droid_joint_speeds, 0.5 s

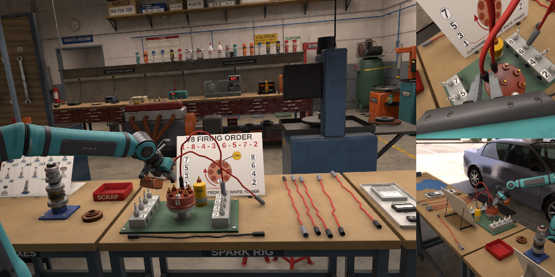R joints 29 -16 120 21 38 148, 581 -226 171, 65 -10 -76, -15 -99 0, 16. Base. Camera -482 -851 598, 90 38 -22, 37 -92 -7

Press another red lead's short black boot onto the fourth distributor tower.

[0.00, 0.00, 0.01, 0.01, -0.01, -0.01, 1.00, 0.000, 0.000, 0.000]
